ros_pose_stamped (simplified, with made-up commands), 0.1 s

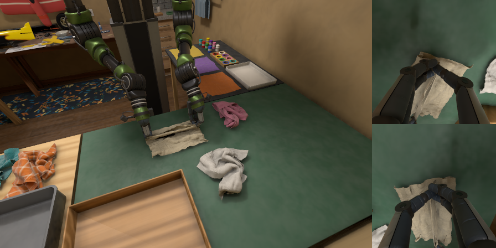R 445 -82 44, 7 0 -100, -100 0 -7, 0, tips 0 -5 144, 12 -2 144, -12 2 147. L 452 150 44, 7 0 -100, 98 20 7, 0, tips 0 6 145, 12 -2 147, -12 -3 147. Base. Camera 986 -65 600, -68 21 -70, 32 95 -4
right_pose: {position: {x: 0.4448, y: -0.0821, z: 0.0439}, orientation: {x: -0.707, y: 0.707, z: -0.024, w: 0.026}}
right_gripper: {position: 0.0000}
right_thumb: {thumb_x: 0.0000, thumb_y: -0.0054, thumb_z: 0.1443}
right_index: {index_x: 0.0115, index_y: -0.0023, index_z: 0.1444}
right_middle: {middle_x: -0.0115, middle_y: 0.0022, middle_z: 0.1468}
left_pose: {position: {x: 0.4520, y: 0.1495, z: 0.0435}, orientation: {x: 0.631, y: 0.775, z: 0.023, w: 0.029}}
left_gripper: {position: 0.0000}
left_thumb: {thumb_x: 0.0000, thumb_y: 0.0063, thumb_z: 0.1448}
left_index: {index_x: 0.0115, index_y: -0.0017, index_z: 0.1471}
left_middle: {middle_x: -0.0115, middle_y: -0.0034, middle_z: 0.1466}
base: {forward: 0.0000, left: 0.0000, turn_left: 0.000}

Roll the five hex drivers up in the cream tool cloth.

right_pose: {position: {x: 0.4494, y: -0.0821, z: 0.0413}, orientation: {x: -0.707, y: 0.707, z: -0.017, w: 0.019}}
right_gripper: {position: 0.0006}
right_thumb: {thumb_x: 0.0000, thumb_y: 0.0187, thumb_z: 0.1295}
right_index: {index_x: 0.0115, index_y: -0.0182, index_z: 0.1347}
right_middle: {middle_x: -0.0115, middle_y: -0.0187, middle_z: 0.1350}
left_pose: {position: {x: 0.4546, y: 0.1486, z: 0.0399}, orientation: {x: 0.631, y: 0.775, z: 0.017, w: 0.022}}
left_gripper: {position: 0.0002}
left_thumb: {thumb_x: 0.0000, thumb_y: -0.0195, thumb_z: 0.1294}
left_index: {index_x: 0.0115, index_y: 0.0200, index_z: 0.1346}
left_middle: {middle_x: -0.0115, middle_y: 0.0179, middle_z: 0.1349}
base: {forward: 0.0000, left: 0.0001, turn_left: 0.000}
